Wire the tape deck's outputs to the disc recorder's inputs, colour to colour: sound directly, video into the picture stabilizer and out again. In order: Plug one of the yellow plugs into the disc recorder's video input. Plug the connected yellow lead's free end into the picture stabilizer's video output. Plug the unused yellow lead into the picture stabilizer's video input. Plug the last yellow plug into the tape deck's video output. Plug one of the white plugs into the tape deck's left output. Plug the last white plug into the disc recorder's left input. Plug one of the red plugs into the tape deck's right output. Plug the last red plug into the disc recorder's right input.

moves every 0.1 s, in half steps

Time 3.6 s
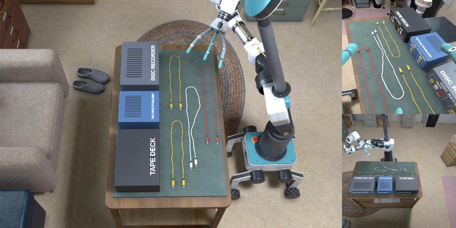C560 R551879544460562433428524565175t500404700i583548700m417548700e594905643

R503498497
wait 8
R501500498
R494510492t500506500i495497500m505497500
R485524486t500512500i490494500m510494500
R473540478t500512500i490494500m510494500
R466554472t500511500i491495500m509495500
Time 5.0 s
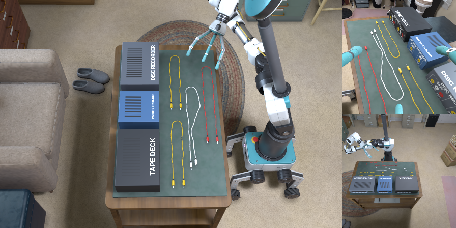C560 R549881543460562433428524565160t500414700i575543700m425543700e594907643

R468552473t500511500i490495500m510495500
R473544478t500511500i491495500m509495500
R485526486t500511500i491495500m509495500
Rt500511500i491494500m509494500
Rt500511500i491494500m509494500
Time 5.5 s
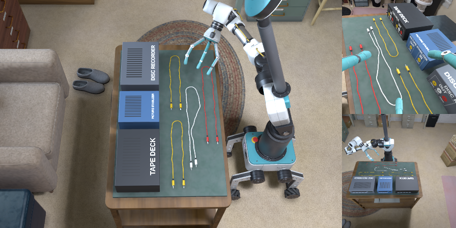C560 R543890539460562433428524565125t500432700i560535700m440535700e595911643

Rt500511500i490494500m510494500
Rt500511500i490495500m510495500
Rt500511500i490495500m510495500
Rt500512500i490494500m510494500
Rt500512491i490494497m510494497
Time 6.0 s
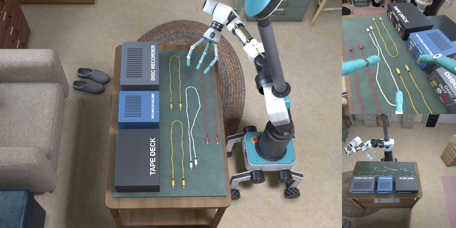C560 R543891539460562433428524565085t500453700i543525700m457525700e595911643

R504496495t500512480i490494487m510494487
Rt500512470i490494477m510494477
R504496495t500511479i490494473m510494473
Rt500511490i491495482m509495482
Rt500510498i492495492m508495492
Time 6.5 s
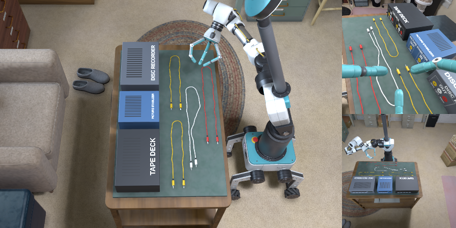C560 R543890538459562433428524565041t500474668i524514669m476514669e594910643

Rt500506499i493496498m507496498
Rt500505499
Rt500501500i499500500m501500500
Rt500505498i495497498m505497498
Rt500501499i498499499m502499499 B500503501
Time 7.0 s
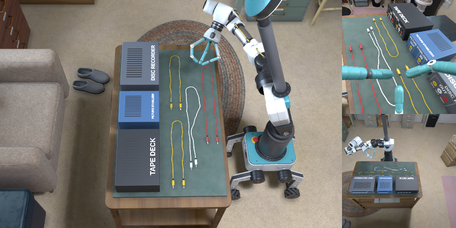C560 R543890538460562433428524565025t500482667i517510667m483510667e594910643

Rt500505498i494496497m506496497 B500514503
Rt500499501i500500501m500500501 B499529506
B498543509
B498554512
Rt500499501 B498560513
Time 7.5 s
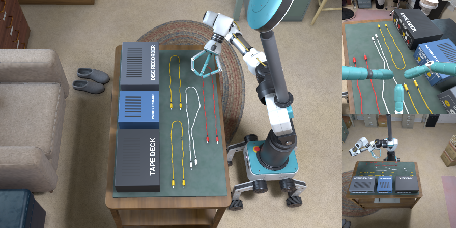C560 R544890515462562431426524563021t500483667i515508667m485508667e589910623

B498560513
B497556513
B498548511
B498537509
B499524506
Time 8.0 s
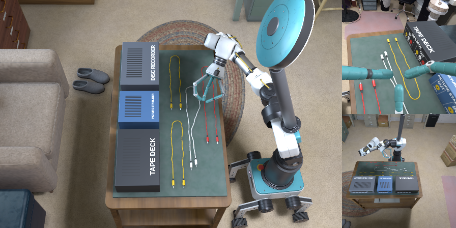C560 R546890482464562430424523560021t500482668i515508667m485508667e589910593

hold
hold
hold
hold
hold
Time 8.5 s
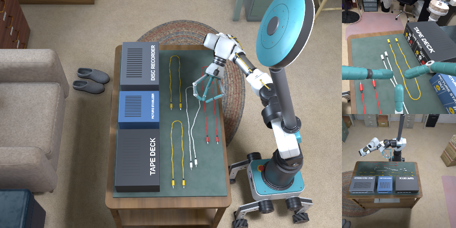C560 R545890484465562430424524560021t500482668i515508667m485508667e590911591

hold
hold
hold
hold
hold
hold
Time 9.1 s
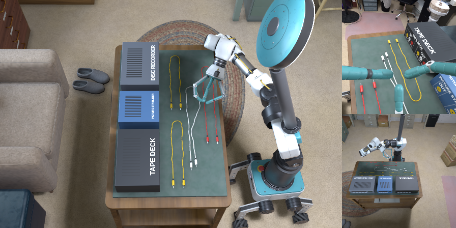C560 R546890482465562430424524560021t500482668i515508667m485508667e588910590

R503492497
R505484497e506496500
R507472498e507488498
R507462498499500502500e513478497
R507454498e515470498
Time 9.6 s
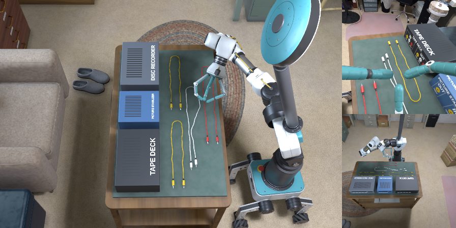C560 R546888482465562430423524560021t500482668i515508667m485508667e588908589

R503448497e516462496
R505438497e514452494
R505430497e511448491
R504428499e513446491
R503432497501500502500e516446494
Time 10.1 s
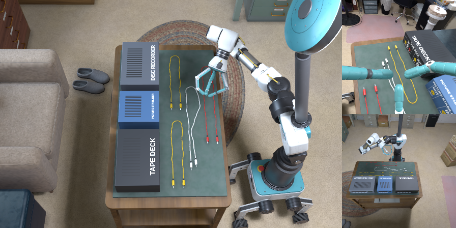C560 R547874482464562430423524560021t500482668i515508667m485508667e589898587

R501436496e519446497
R503440497e521448498
R501442498e523450500
R501442498e521450499
R502444499e521452499
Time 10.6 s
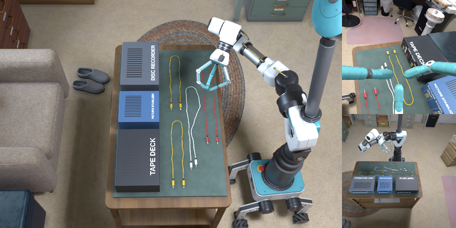C560 R547862482464562430423523560021t500482668i515508667m485508667e592886585

R503442497e519450499
R503444497e519450499
R501444496e519452499
R501444496e519450499
R501440498e519448499
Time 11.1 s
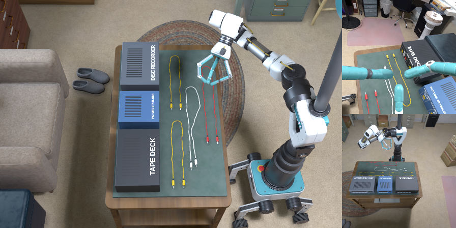C560 R547852482464562430423523560021t500482668i515508667m485508667e594875584

R501440498e520446501
R501440498e518446501
R501444496e518448501
R501442496501500498500e516446500
R501438496e515444500
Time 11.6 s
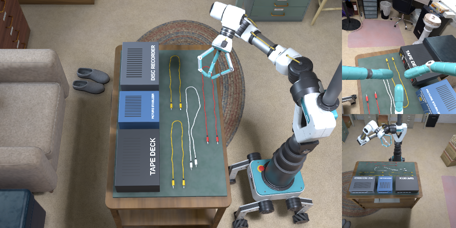C560 R546840482464562430423523560021t500482668i515508667m485508667e597863583

R501436498e515444500
R501438498e514444502
R501446498e516450502
R501444498e514450502
R501442496e514448502
